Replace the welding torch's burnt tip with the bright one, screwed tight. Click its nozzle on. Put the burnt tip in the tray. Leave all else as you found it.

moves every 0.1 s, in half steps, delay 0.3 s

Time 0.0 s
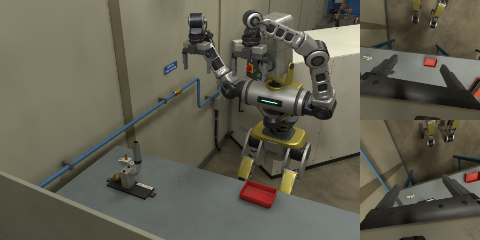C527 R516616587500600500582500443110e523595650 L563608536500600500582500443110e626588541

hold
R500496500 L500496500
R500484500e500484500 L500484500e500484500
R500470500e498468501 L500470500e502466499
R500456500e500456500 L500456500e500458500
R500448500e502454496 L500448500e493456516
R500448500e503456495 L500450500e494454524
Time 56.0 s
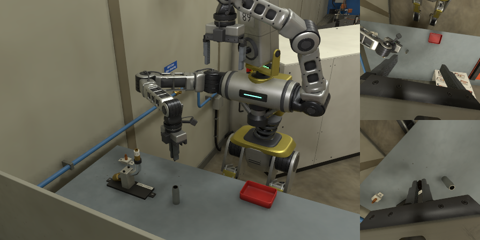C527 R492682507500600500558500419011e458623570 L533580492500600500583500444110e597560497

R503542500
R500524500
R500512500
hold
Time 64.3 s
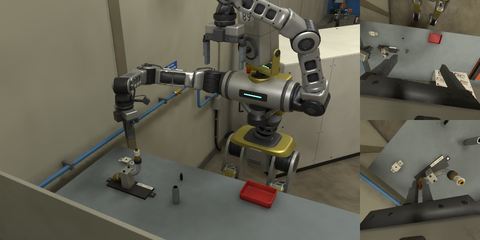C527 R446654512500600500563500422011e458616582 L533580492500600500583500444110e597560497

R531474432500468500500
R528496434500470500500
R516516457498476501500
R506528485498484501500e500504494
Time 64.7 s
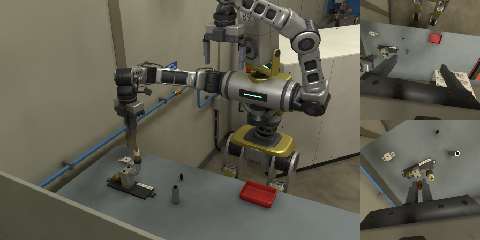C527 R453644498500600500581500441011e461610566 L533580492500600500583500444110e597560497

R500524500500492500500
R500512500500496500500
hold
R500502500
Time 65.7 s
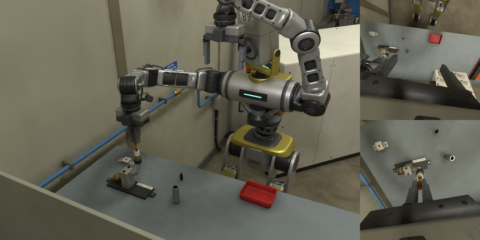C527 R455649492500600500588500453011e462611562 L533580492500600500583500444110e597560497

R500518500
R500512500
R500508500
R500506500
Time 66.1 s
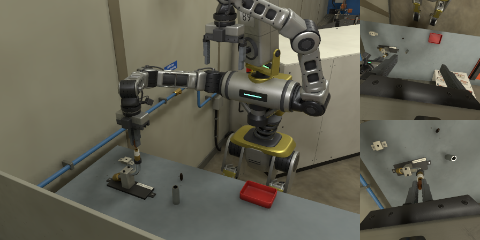C527 R455653492500600500588500453011e461613562 L533580492500600500583500444110e597560497

R501506502
hold
hold
R501504502500502500500
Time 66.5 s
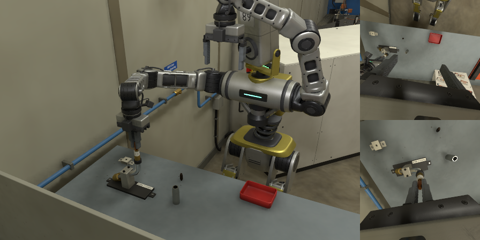C527 R455655492500600500588500453011e461613563 L533580492500600500583500444110e597560497

R501504502500510500500
R501504502500546500500
R501504502500582500500
R501504502500602500500
R501504502500608500500
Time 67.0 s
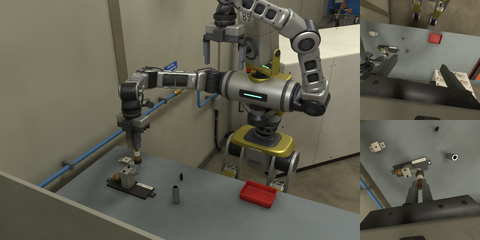C527 R455655492500600500580500440011e461613563 L533580492500600500583500444110e597560497

R501504502500608500500e501492504
R501504502500608500500
R501504502500608500500
R501504502499610498500
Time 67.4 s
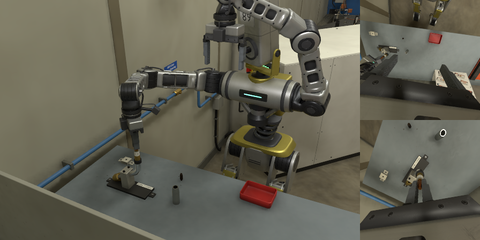C527 R455655492500600500516500401011e461613563 L533580492500600500583500444110e597560497

R500504503499610498500
R500504503500608500500
R500504503500608500500
R501504502499610498500e500492500
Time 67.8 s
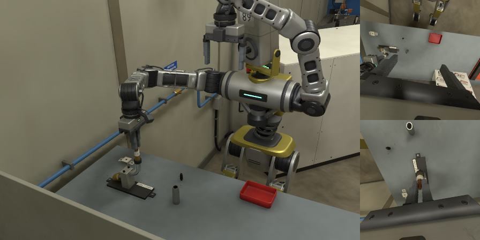C527 R455655492500600500439500420011e461612563 L533580492500600500583500444110e596560497

R501504502499610498500
R500504503500608500500
R500504503502608499500
R500504503502610499500
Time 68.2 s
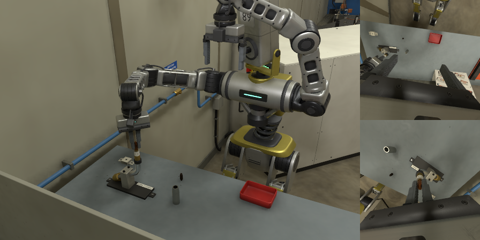C527 R455655492500600500401500489011e461611563 L533580492500600500583500444110e597560497

R500504503500610500500
R500504503500608500500e501492504
R501504502500608497500
R501504502499610498500
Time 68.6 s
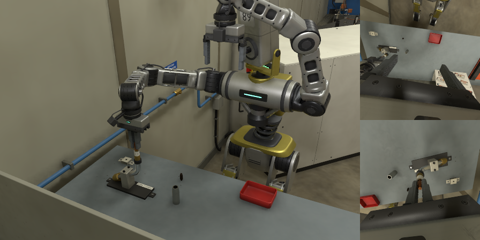C527 R455655492500600500423500564011e462610563 L533580492500600500583500444110e597560497

R501504502500610500500
R500504503502608499500
R501504502500608497500
R501502502502610499500e503490503
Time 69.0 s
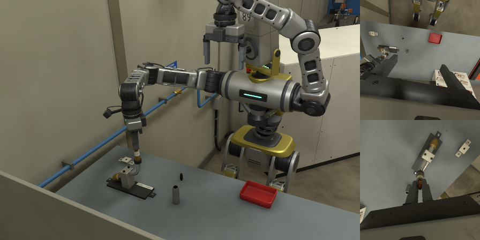C527 R455655492499600500493500600011e462609563 L533580492500600500583500444110e597560497

R501502502502608499500
R501502502499600498500
R501502502499564498500
hold
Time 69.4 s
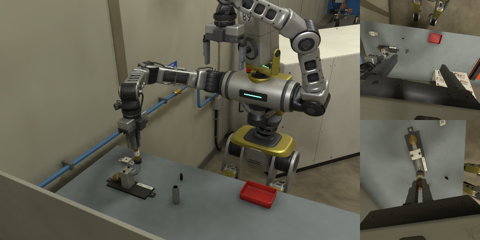C527 R455655492500600500567500574011e462607563 L533580492500600500583500444110e597560497

hold
hold
R500500500500500500500
hold
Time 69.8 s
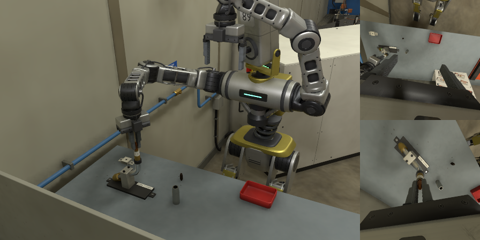C527 R455655492500600500585500552011e462607564 L533580492500600500583500444110e597560497

hold
hold
R500500500500500500511
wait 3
R500500500500482500500
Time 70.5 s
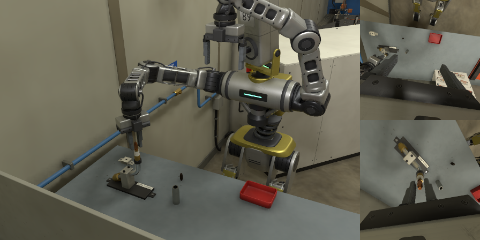C527 R455655492500600500585500552022e462607564 L533580492500600500583500444110e597560497

R501500502500440500500
R501500502500408500500
R500500500500396500500
R500500500500392500500
R500500500500392500500
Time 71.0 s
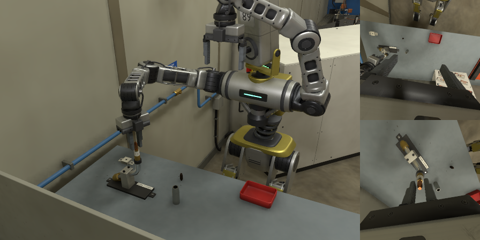C527 R455655492500600500567500575022e462608564 L533580492500600500583500444110e597560497

R500500500500392500500
R500500500500392500500
R500500500500392500500e501496502
R500500500498394501500
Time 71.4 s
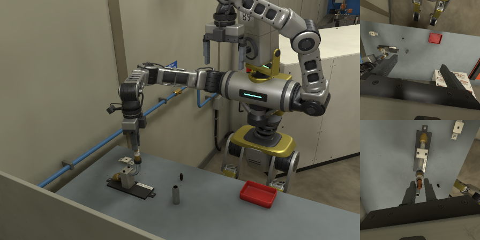C527 R455655492500600500493500600022e462610563 L533580492500600500583500444110e597560497

R500500500498394501500
R498500501500392500500
R498500501500392500500
R500500500500392500500
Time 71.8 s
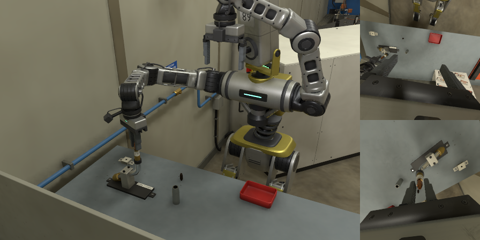C527 R455655492500600500423500564022e461610563 L533580492500600500583500444110e597560497

R500500500500392500500
R499500498500392500500
R500500500500394500500
R502500499498394501500
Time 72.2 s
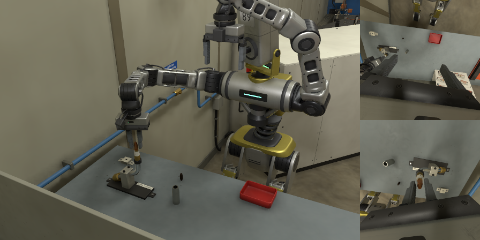C527 R455655492500600500401500489022e461612563 L533580492500600500583500444110e597560497

R500500500498392501500e500496503
R500500500500392500500
R500500500500392500500
R500500500500392500500
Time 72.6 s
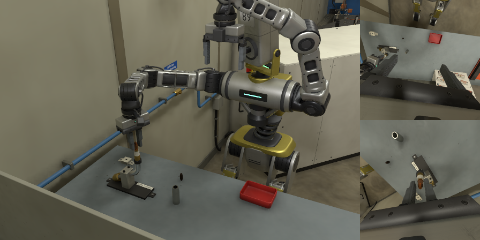C527 R455655492500600500439500421022e461612563 L533580492500600500583500444110e597560497

R500500500500392500500
R500500500500394500500
R500500500501394502500
R500500500500392500500
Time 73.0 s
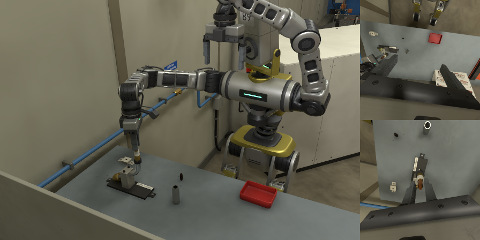C527 R455655492500600500515500401022e461613563 L533580492500600500583500444110e597560497

R500500500500408500500
R498500501500450500500
R500500500
hold
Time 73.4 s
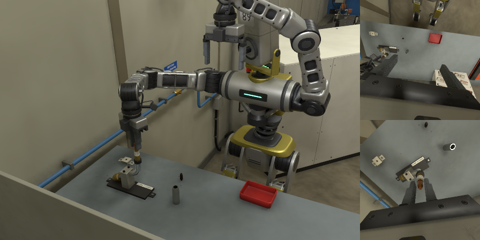C527 R455655492500600500581500441022e461614562 L533580492500600500583500444110e597560497

hold
R500500500500500500478
hold
hold
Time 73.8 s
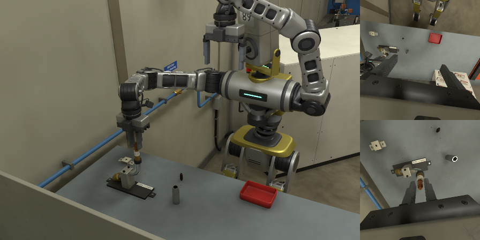C527 R455655492500600500588500453022e461615562 L533580492500600500583500444110e597560497

hold
R500500500500518500500
R500500500500558500500e501490504
R500500500500592500500
R500500500500606500500
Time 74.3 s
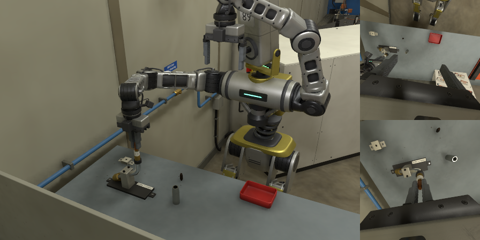C527 R455655492500600500588500452011e461615562 L533580492500600500583500444110e597560497

R498500501500608500500
R498500501500608500500
R498500501500608500500
R498500501500608500500
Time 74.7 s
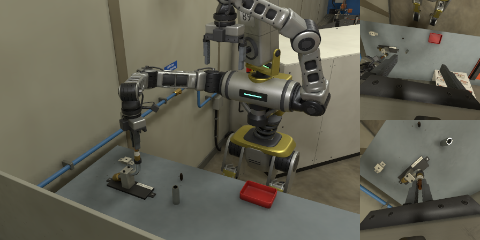C527 R455655492500600500538500408011e461613563 L533580492500600500583500444110e597560497

R498500501500608500500
R498500501500606500500e501490502
R500500503500606500500
R500500503500608500500
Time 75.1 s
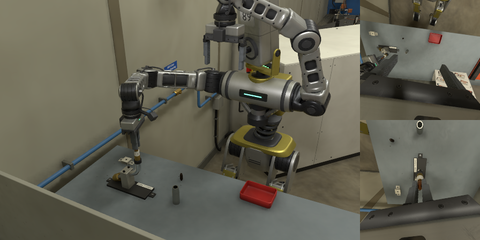C527 R455655492500600500460500409011e461613563 L533580492500600500583500444110e597560497

R500500503502608499500
R500500503502608499500
R500500503500608500500
R501500504500608500500
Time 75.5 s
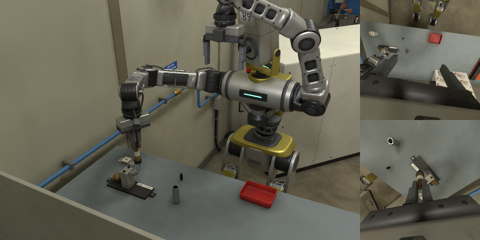C527 R455655492500600500406500465011e461612563 L533580492500600500583500444110e597560497

R501500504500608500500e501490504
R501500504500608500500
R501500504499606498500
R503500503499606498500
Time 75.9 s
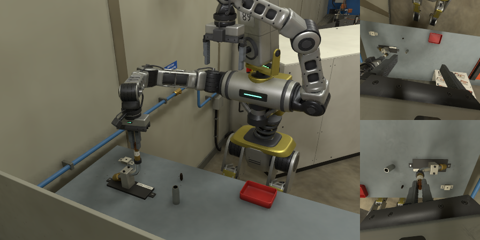C527 R455655492500600500410500544011e461610563 L533580492500600500583500444110e597560497

R503500503502608499500
R503500503502608499500
R503500503502608499500e503490503
R503500503500608497500
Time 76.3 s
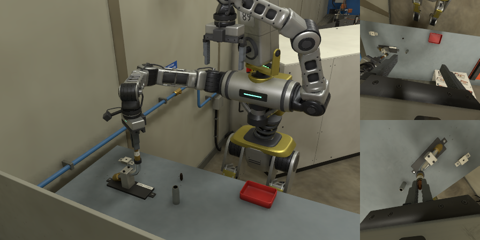C527 R455655492499600500469500595011e462610563 L533580492500600500583500444110e597560497

R501500502499606498500
R503500500499606498500
R503500500499590498500
R503500500499550498500
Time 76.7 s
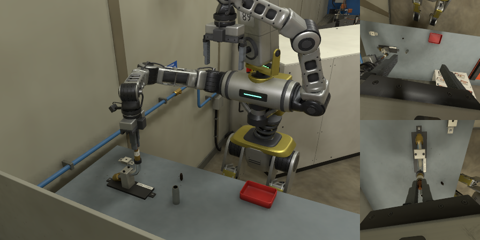C527 R455655492500600500548500588011e462608564 L533580492500600500583500444110e597560497

hold
hold
R501500502499500498511
hold
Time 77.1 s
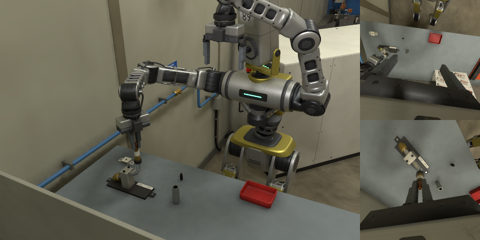C527 R455655492500600500585500553011e462608564 L533580492500600500583500444110e597560497

R500500500
R500500500500498500500
R500500500500496500500
R500500500500464500500
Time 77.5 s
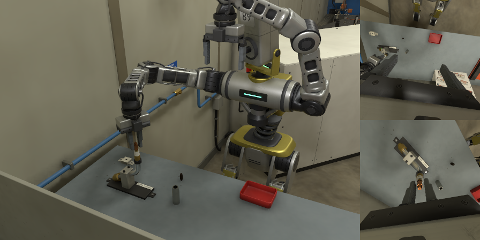C527 R455655492500600500585500552022e462608564 L533580492500600500583500444110e597560497

R500500500500422500500
R500500500500398500500e500500497
R499500498500392500500
R500498497500392500500
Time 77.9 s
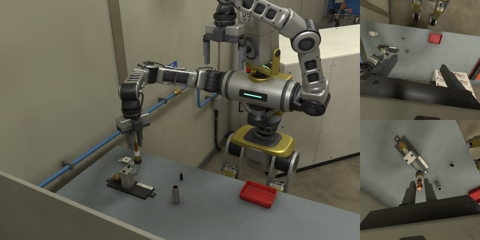C527 R455655492500600500574500568022e462608564 L533580492500600500583500444110e597560497

R500500500500392500500
R500500500498392501500
R500500500498394501500
R500500500500394500500
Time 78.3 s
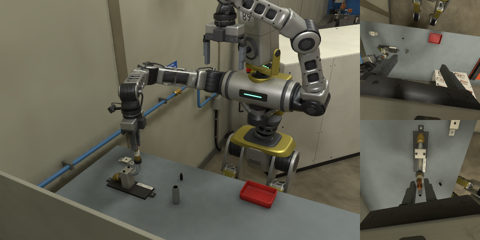C527 R455655492500600500503500600022e462609563 L533580492500600500583500444110e597560497

R500500500500392500500
R500500500500392500500e500500500
R500500500500392500500
R500500500498392501500
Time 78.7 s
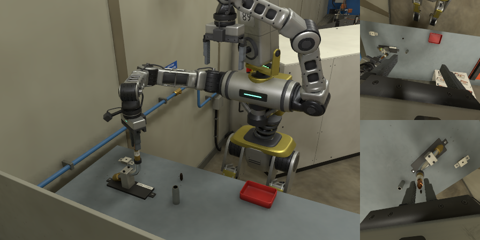C527 R455655492500600500430500571022e461611563 L533580492500600500583500444110e597560497

R500502500500392500500
R498500501500394500500
R500500500500394500500
R500500500500392500500e501496502
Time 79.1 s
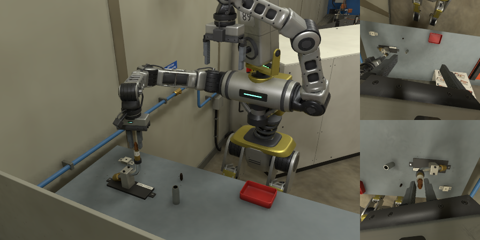C527 R455655492500600500400500498022e461612563 L533580492500600500583500444110e597560497

R500500500500392500500
R500500500500392500500
R500500500500392500500
R500500500500392500500
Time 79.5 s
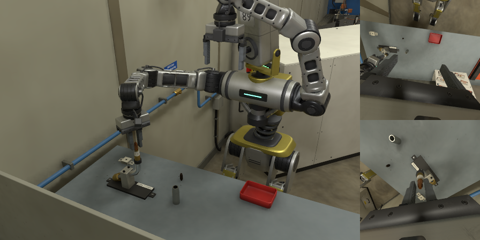C527 R455655492500600500432500427022e461612563 L533580492500600500583500444110e597560497

R500500500500394500500
R500500500500394500500
R500500500500392500500
R500500500500392500500
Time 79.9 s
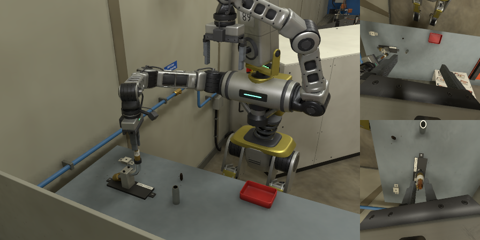C527 R455655492500600500505500400022e461613563 L533580492500600500583500444110e597560497

R500500500500396500500
R500500500500428500500e501494504
hold
hold
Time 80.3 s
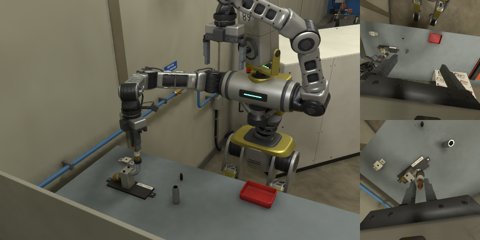C527 R455655492500600500575500434022e461615562 L533580492500600500583500444110e597560497

R500500500500500500500
hold
R500500500500500500478
hold
hold
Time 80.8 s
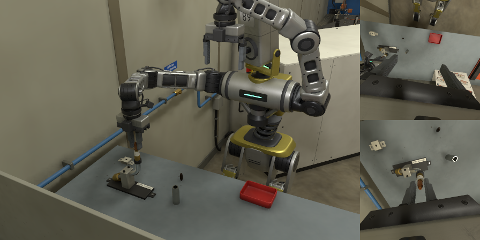C527 R455655492500600500588500453022e461613563 L533580492500600500583500444110e596560497

hold
R500500500500504500500
R500500500500536500500
R500500500500578500500
R500500500500602500500
